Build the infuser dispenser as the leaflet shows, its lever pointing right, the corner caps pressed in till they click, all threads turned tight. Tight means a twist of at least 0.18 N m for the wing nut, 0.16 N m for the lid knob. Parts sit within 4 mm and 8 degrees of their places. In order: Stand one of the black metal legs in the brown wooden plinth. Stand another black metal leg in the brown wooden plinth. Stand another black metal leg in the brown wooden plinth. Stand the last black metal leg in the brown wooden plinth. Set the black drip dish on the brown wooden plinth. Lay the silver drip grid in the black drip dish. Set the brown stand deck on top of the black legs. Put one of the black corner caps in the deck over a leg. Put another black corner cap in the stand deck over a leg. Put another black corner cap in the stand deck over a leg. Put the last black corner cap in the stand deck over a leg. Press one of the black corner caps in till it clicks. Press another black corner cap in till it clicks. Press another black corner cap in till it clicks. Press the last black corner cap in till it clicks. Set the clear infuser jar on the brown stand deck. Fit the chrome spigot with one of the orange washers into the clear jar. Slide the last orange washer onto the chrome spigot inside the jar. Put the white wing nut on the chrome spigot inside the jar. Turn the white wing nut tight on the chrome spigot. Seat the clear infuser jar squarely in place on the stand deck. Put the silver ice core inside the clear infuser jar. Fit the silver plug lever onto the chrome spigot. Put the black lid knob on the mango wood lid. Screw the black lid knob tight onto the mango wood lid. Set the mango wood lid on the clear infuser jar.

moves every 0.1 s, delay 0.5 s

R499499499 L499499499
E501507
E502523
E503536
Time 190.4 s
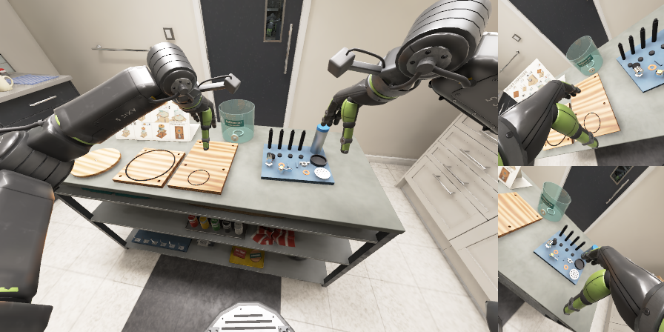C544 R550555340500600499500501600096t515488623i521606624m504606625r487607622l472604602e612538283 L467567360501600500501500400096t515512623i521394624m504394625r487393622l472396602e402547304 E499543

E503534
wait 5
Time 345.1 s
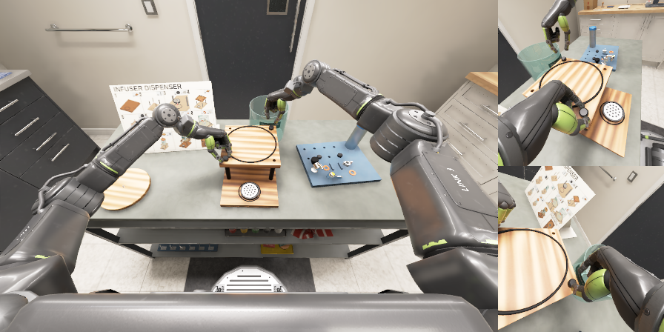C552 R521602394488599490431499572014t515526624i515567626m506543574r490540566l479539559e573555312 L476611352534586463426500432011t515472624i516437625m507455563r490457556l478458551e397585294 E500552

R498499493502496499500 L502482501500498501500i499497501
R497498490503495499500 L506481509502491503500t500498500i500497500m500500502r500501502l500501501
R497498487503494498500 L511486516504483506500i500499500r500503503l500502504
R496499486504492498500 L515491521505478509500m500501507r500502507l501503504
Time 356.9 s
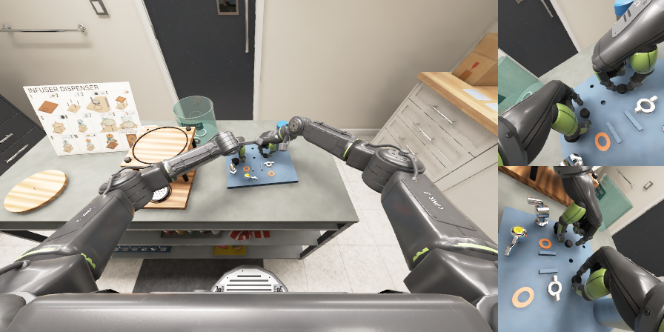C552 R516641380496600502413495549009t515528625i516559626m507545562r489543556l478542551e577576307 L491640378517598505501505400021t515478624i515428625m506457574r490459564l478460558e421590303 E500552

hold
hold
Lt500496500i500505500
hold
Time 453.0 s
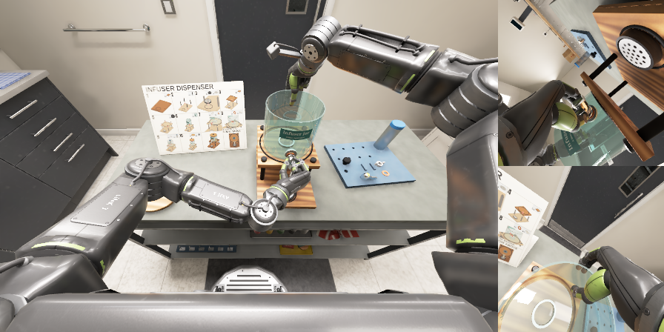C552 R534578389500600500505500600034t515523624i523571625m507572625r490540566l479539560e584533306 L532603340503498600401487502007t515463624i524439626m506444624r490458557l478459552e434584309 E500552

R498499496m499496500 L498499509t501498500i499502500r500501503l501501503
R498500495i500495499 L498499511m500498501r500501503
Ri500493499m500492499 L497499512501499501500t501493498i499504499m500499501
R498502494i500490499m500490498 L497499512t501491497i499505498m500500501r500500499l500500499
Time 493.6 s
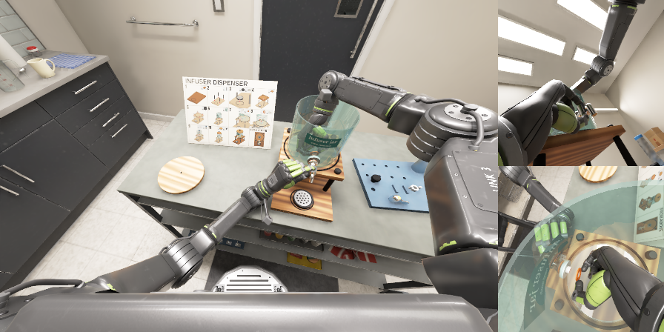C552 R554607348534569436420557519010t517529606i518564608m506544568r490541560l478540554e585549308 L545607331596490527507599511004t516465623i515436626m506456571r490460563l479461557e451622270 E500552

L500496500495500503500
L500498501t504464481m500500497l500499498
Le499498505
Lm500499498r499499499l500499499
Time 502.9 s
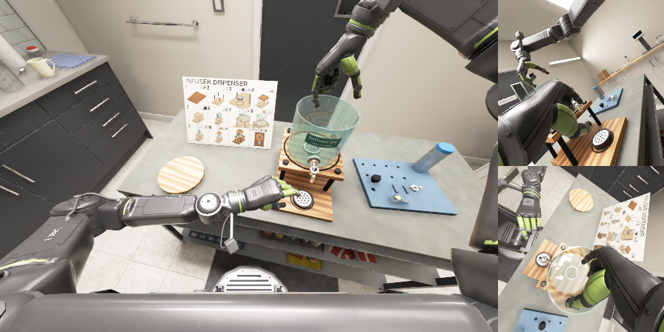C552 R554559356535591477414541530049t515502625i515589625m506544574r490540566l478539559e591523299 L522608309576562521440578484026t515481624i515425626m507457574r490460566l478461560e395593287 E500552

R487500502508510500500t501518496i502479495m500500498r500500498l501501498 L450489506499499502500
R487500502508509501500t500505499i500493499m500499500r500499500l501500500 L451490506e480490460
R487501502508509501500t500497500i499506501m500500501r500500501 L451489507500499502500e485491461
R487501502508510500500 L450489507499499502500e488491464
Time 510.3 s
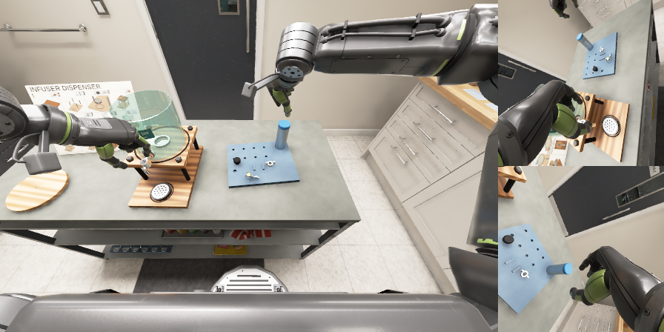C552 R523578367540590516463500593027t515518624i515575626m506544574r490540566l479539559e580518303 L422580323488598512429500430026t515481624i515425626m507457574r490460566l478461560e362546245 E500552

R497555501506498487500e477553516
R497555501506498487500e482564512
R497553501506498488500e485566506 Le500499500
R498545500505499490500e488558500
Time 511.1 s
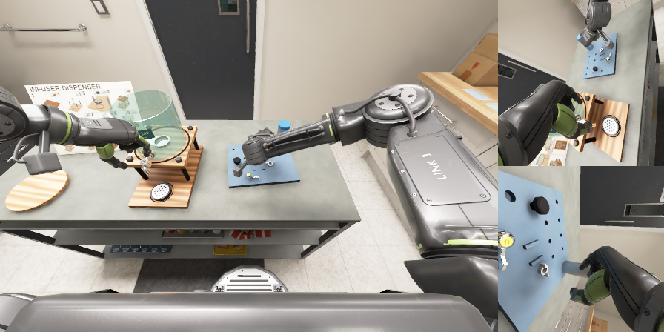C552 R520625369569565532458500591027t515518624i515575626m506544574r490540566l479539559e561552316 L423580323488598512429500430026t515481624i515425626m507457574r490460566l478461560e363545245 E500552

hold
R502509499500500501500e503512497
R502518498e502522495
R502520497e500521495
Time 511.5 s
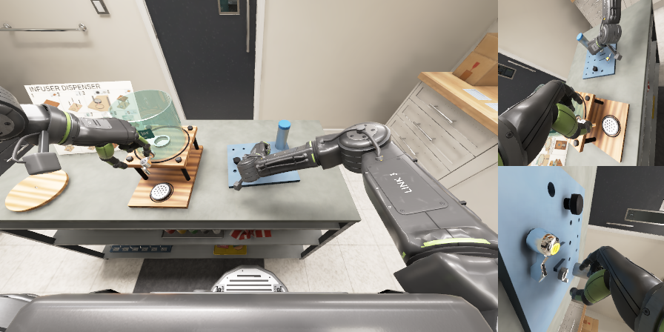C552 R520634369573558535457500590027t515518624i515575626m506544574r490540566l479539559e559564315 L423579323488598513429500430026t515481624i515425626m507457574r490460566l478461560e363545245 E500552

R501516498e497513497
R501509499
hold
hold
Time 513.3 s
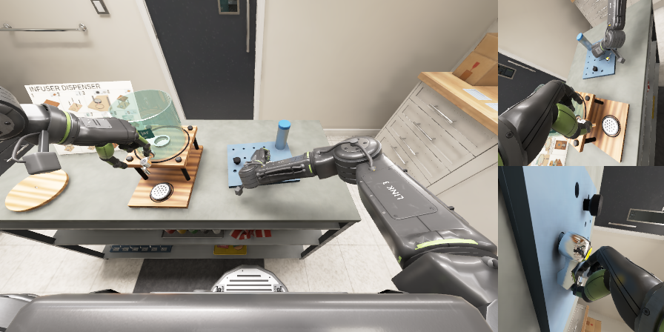C552 R520642368573559535457500590012t515526624i516562626m506544574r490540566l479539559e559572313 L423579323488598512429500430026t515481624i515425626m507457574r490460566l478461560e363545245 E500552

Rt501516496i502485495m500500497r500500497
R501496499m500500497r500500497l501501497
R501491499m500500497r500500497
R501485499
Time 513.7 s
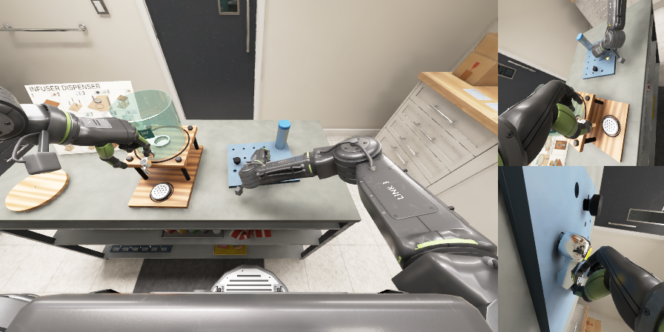C552 R520642368573559535457500590010t515527624i516560626m506544572r490540564l479539558e559572313 L423579323488598512429500430026t515481624i515425626m507457574r490460566l478461560e363545245 E500552

R501480499m500500497r500501497l500500498
R501482499
R501490499
Rm500500497r500501498l500501498
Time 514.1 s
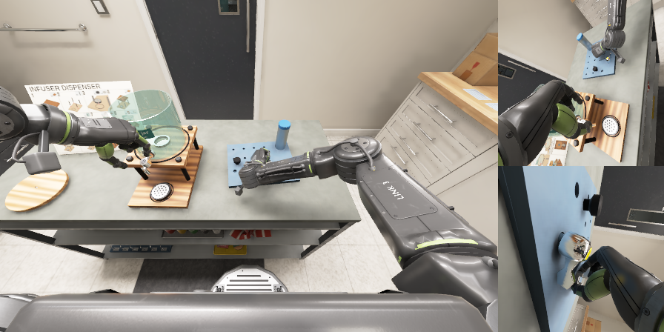C552 R520642368573559535457500590010t515527624i516560626m506544569r490540561l479540555e560571313 L423579323488598512429500430026t515481624i515425626m507457574r490460566l478461560e363545245 E500552

hold
hold
R504491498497498501500m500501498r499501499l500501499 L508502497502503495500
R508483497494496502500 L515506495504507489500
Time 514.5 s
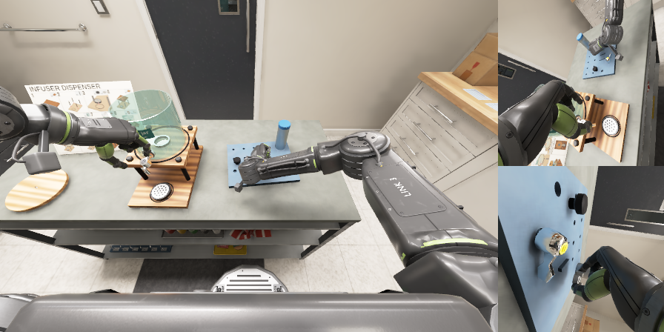C552 R520635368573559535457500590010t515528624i516560626m506544566r490541558l479540553e561568314 L423579323488598512429500430026t515481624i515425626m507457574r490460566l478461560e363545245 E500552

R512474497491495504500e524475500 L522510492506511483500
R514469495488494504500 L527513490507513479500
R515466495487494504500 L529514490508514477500
R515467495486494505500 L530514491508514477500e502518488
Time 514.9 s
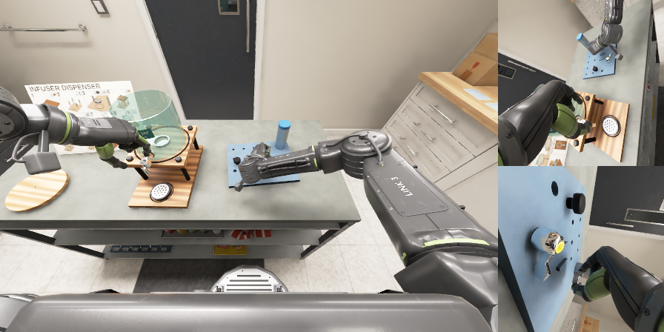C552 R521634368572560535456501590010t515528624i516560626m507545563r490542556l479541551e563567314 L424580323491599514428503431026t515481624i515425626m507457574r490460566l478461560e363546244 E500552

R514466496486494505500 L531514492508514477500
R514467496487494504500 L531515492508513478500
R512473496490495503500 L527512493507510482500
R509479497492496503500 L523510494505507487500
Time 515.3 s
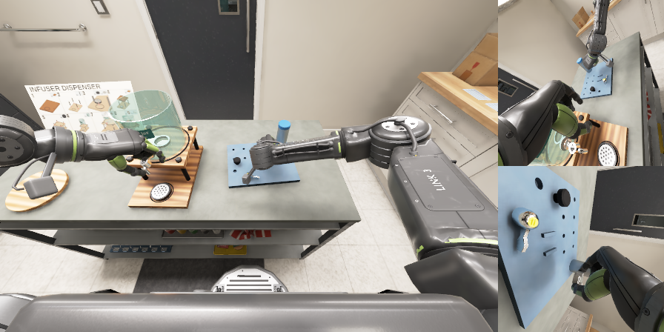C552 R526621366565570529447514584010t515528624i516560626m507545562r490542556l478542551e575556312 L437586320526594523421535449026t515481624i515425626m507457574r490460566l478461560e362559238 E500552

R508482497493496503500 L522508493504506490500
R510480497492496503500e511487493 L526509492504506490500
R512475496490495503500e513484491 L537510490504507491500
R514469496488494504500 L547510488503506492500
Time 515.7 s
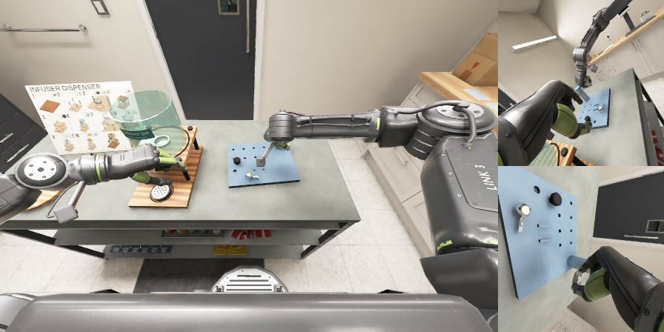C552 R531610365559578522440524576010t515528624i516560626m507545562r490542556l478542551e586547308 L449592317553581525427559466026t515481624i515425626m507457574r490460566l478461560e363562238 E500552

R515467496487494504500 L551509488502503495500
R516467496486494504500 L551509488501501497500
R515467496486494504500 L550508488501501498500
R513469496488494504500 L547507489
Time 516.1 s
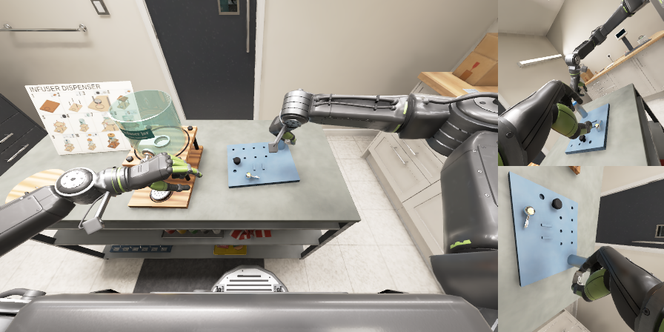C552 R535600363553583515433531567010t515528624i516560626m507545562r490542556l478542551e591541305 L464596314568569523434572477026t515481624i515425626m507457574r490460566l478461560e366576241 E500552

R510475496490495504500 L537505491500500499500
R508481497492496503500 L527504493500500499500
R507484497494497502500 L523504493500501499500e507495527
R507483497494497502500 L525503492500501499500e516516515
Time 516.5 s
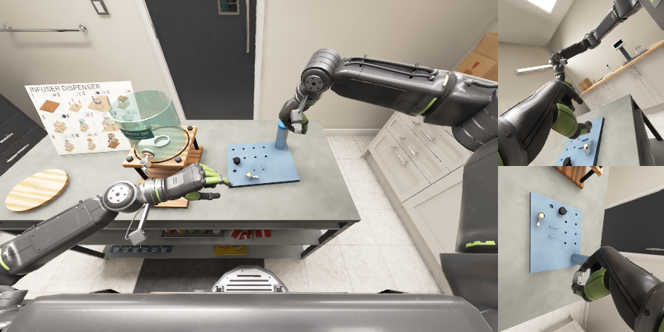C552 R540588362548588504426538556010t515528624i516560626m507545562r490542556l478542551e594536302 L483600310572566523437575480026t515481624i515425626m507457574r490460566l478461560e373589251 E500552

R510477497491496502500 L536504490501501499500e535549498
R513471496488494503500 L546507489501500499500e552565489
R514467495487493504500 L550508490501500498500e558558490
R514468496487494504500 L548508490e556545492
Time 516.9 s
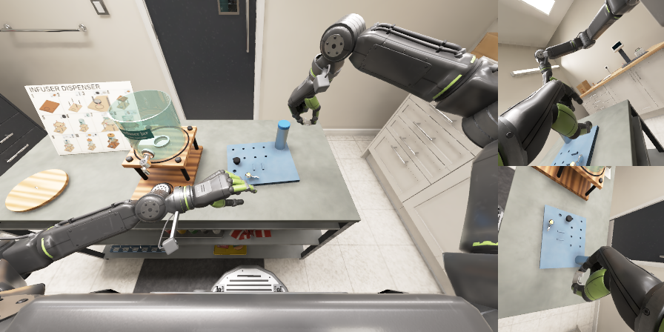C552 R544578360543590495420540545010t515528624i516560626m507545562r490542556l478542551e595535301 L498602306573565522438576482026t515481624i515425626m507457574r490460566l478461560e377589264 E500552

R511474496489495503500 L540506491501501499500e545531494
R507480497492496502500 L529504493e533519496
R503489498496498501500 L515502495e517509498
hold
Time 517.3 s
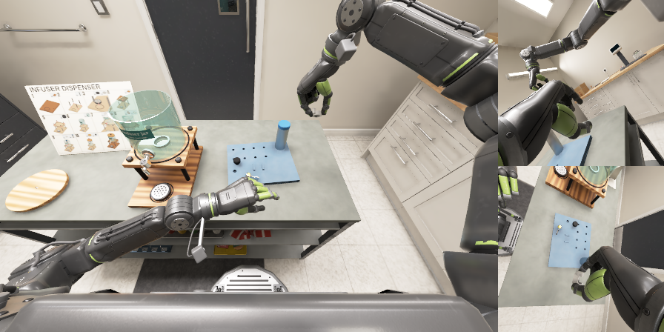C552 R548568359539591485415542533010t515528624i516560626m507545562r490542556l478542551e592531302 L515605303575563521440578482026t515481624i515425626m507457574r490460566l478461560e396611262 E500552

R499499498 L499499499500500499500
L499499499
hold
hold
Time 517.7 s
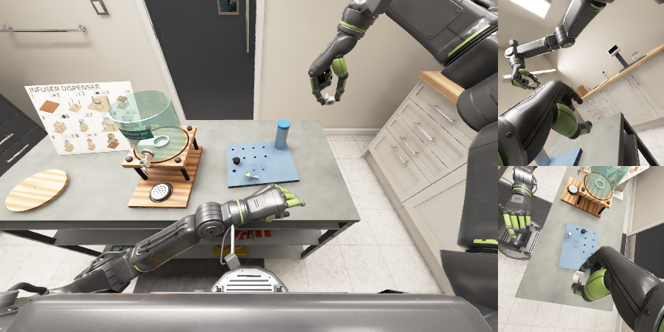C552 R551559358537590476412542523010t515528624i516560626m507545562r490542556l478542551e587528303 L528607300575562521440578483026t515481624i515425626m507457574r490460566l478461560e410620260 E500552

hold
R498499499 L498499499
L497499500
R498499499
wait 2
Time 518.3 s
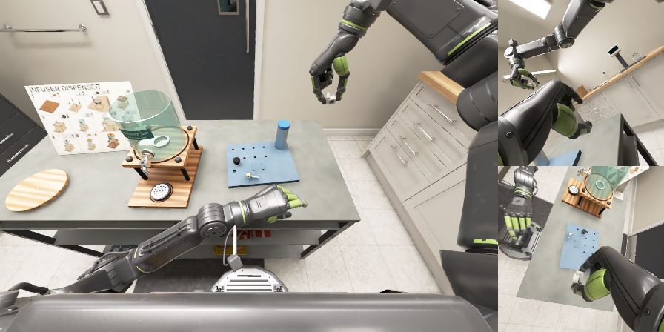C552 R552560358537590476412542523010t515528624i516560626m507545562r490542556l478542551e587528303 L528607300576562521441579483026t515481624i515425626m507457574r490460566l478461560e410620260 E500552

Rt502515496r500501500
B500502500
B501507502
B502515504
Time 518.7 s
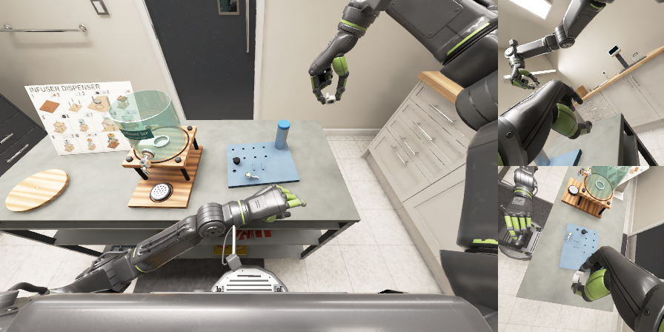C552 R551560358537590476412542523010t515528624i516560626m507545562r490542556l478542551e587528304 L527607300576562521441579483026t515481624i515425626m507457574r490460566l478461560e410620260 E500552

B502523506
R494498499 B503532508
B504540510
B505547512
B505551514
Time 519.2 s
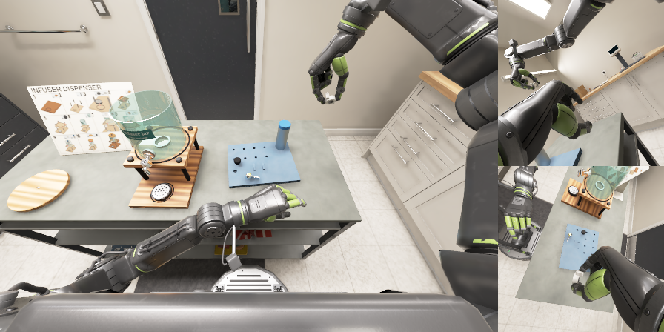C552 R551560358536590476412542523010t516527624i516560626m507545562r490543556l478542551e585528304 L527607300576562521440579483026t515481624i515425626m507457574r490460566l478461560e408620260 E500552

B505556515
B505561516
B505564517
B506567518
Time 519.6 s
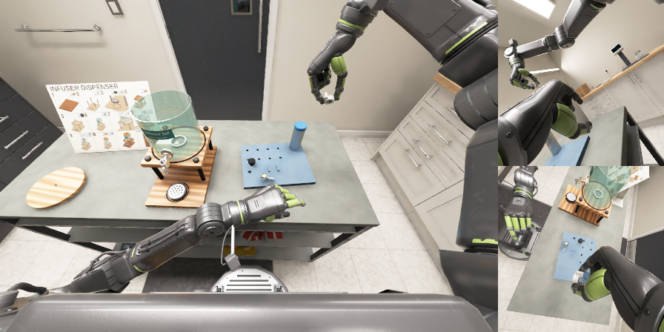C552 R550559358537590476412542523010t516527624i515560626m507545562r490543556l478542551e589528303 L527607300576562521441579483026t515481624i515425626m507457574r490460566l478461560e411620260 E500552

B506567518
B506567517
B506565517
B506563516
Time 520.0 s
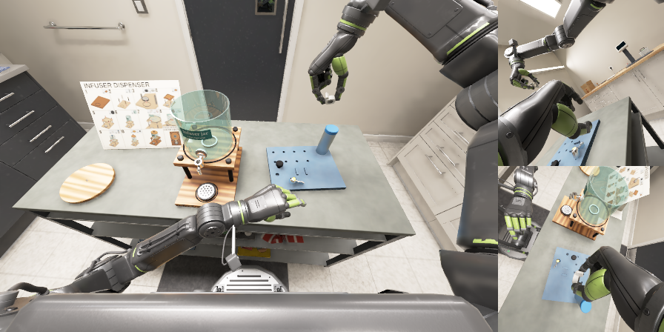C552 R551560358537590476412542523010t516527624i515560626m507545562r490543556l478542551e586528304 L527607300576562521441579483026t515481624i515425626m507457574r490460566l478461560e409620260 E500552

B506560516
B505556515
B504549513
B504543511
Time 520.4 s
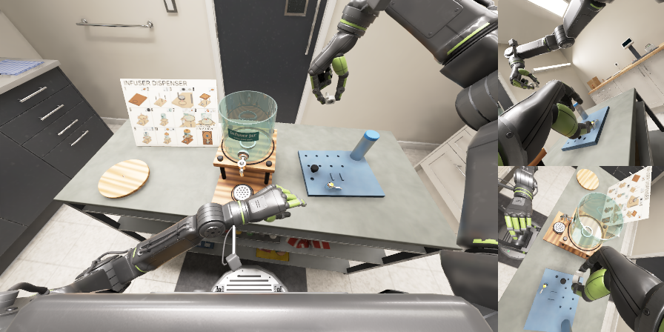C552 R551559358537590476412542523010t516527624i515560626m507545562r490543556l478542551e588528303 L527607300576562521441579483026t515481624i515425626m507457574r490460566l478461560e410620260 E500552

L503499498 B504537510
B503530508
B502521506
B501513503
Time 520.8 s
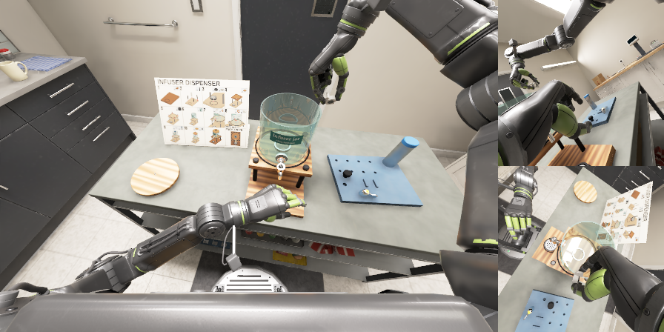C552 R551559357537590476412542523010t516527624i515560626m507545562r490543556l478542551e588528303 L528607300576561521441579483026t515481624i515425626m507457574r490460566l478461560e411620259 E500552

hold
hold
hold
hold
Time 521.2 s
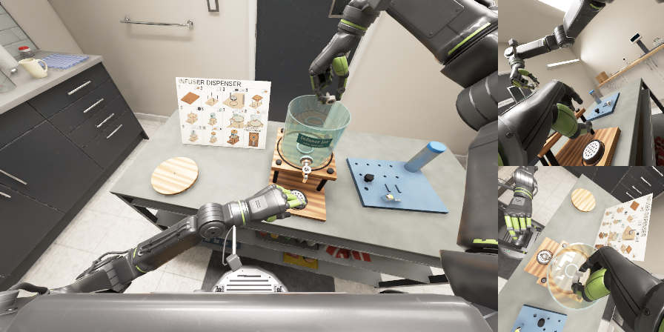C552 R551559357537590476412542523010t516527624i515560626m507545562r490543556l478542551e589528303 L528607300576561521441579483026t515481624i515425626m507457574r490460566l478461560e411620260 E500552

hold
hold
hold
hold
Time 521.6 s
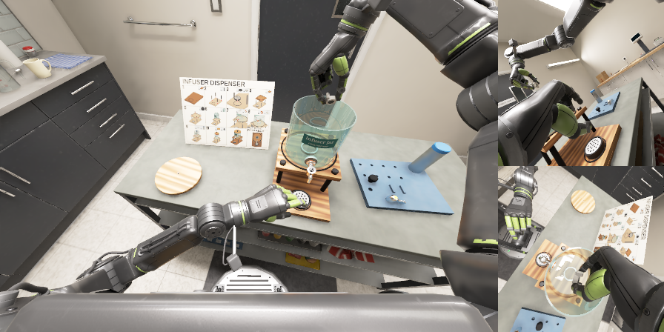C552 R551560358537590476412542523010t516527624i515560626m507545562r490543556l478542551e587528304 L527607300576562521441579483026t515481624i515425626m507457574r490460566l478461560e409620260 E500552

hold
R498505497500502500500 L501499502501501497500
R496513497499503501500 L501500507503501493500
R497521498497504501500 L502501512504501490500
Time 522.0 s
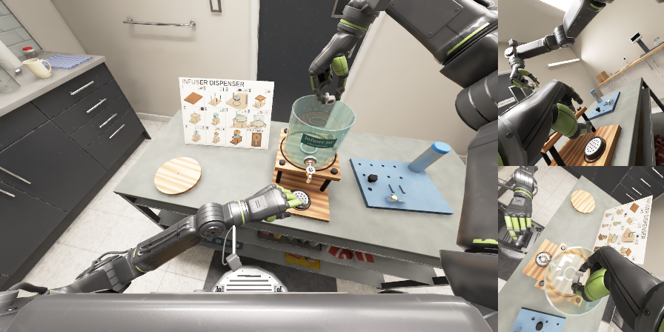C552 R551560358537590476412542523010t516527624i515560626m507545562r490543556l478542551e587528304 L527607300576562521441579483026t515481624i515425626m507457574r490460566l478461560e410620260 E500552

R499526499494504502500 L502502516504500488500
R500529499493504502500 L501503519504500487500
R500529499493503502500 L501503519505500486500
R500529498493503502500 L501501518505500486500
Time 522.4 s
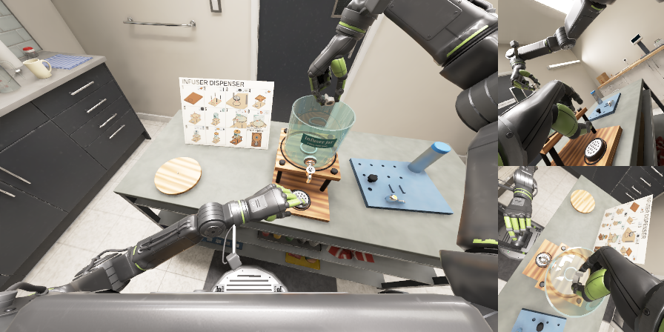C552 R550563357535590474412542525010t516527624i515560626m507545562r490543556l478542551e588530304 L528607302580556522446583486026t515481624i515425626m507457574r490460566l478461560e408618263 E500552

R499529497493503502500e497513504 L503501516505501486500
R499528496493504503500 L503501516506501486500
R499528495493504503500 L503501516506501486500
R499528493493503504500 L503501517506501486500
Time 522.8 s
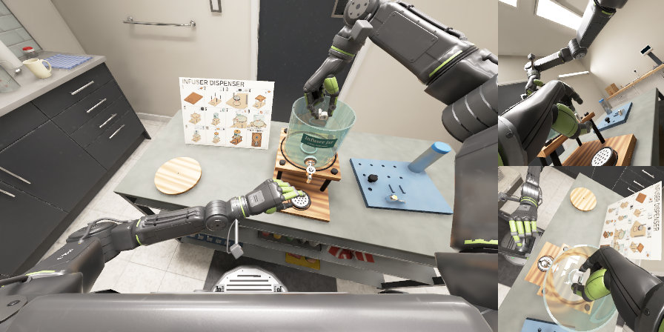C552 R550574356532588465413542525010t516527624i515560626m507545562r490543556l478542551e589537305 L529608310588540525460591492026t515481624i515425626m507457574r490460566l478461560e403604282 E500552

R498527492494503504500 L503501517505501487500
R498528492494503504500 L503502517505501487500
R498527492493503504500 L503502516505500487500
R499522493494503504500 L503501514504500489500
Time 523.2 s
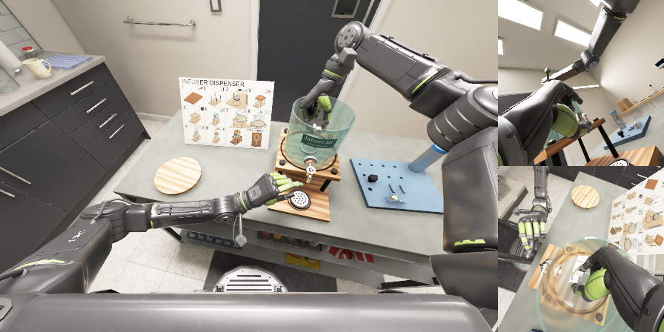C552 R550587355526585453412541525010t516527624i515560626m507545562r490543556l478542551e589543306 L531608317595519526480598500026t515481624i515425626m507457574r490460566l478461560e410602289 E500552

R498516494496502503500 L502500510503500492500
R499508496 L500499505502500495500
hold
L499499499
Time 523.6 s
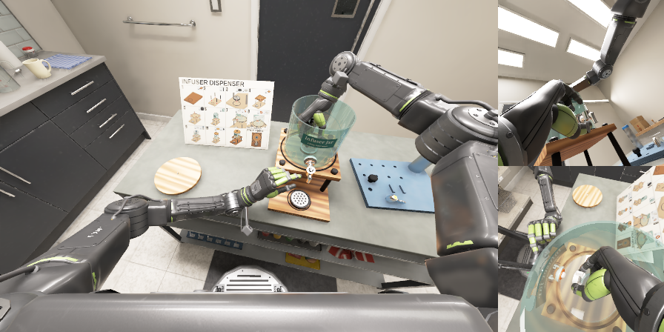C552 R549600352519581444411538525010t516527624i515560626m507545562r490543556l478542551e589551306 L532608325597498525500600508026t515481624i515425626m507457574r490460566l478461560e421605292 E500552

hold
R499499499
hold
L502498500
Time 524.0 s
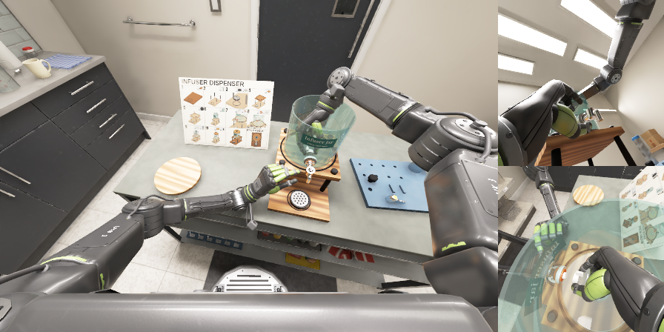C552 R549604350516579441411537525010t516527624i515560626m507545562r490543556l478542551e590555305 L533608328596490525508599511026t515481624i515425626m507457574r490460566l478461560e427606292 E500552

L507496502501498500500e508498504
L511494503
L512495502501498499500
L511496503
L510497502
L509498502
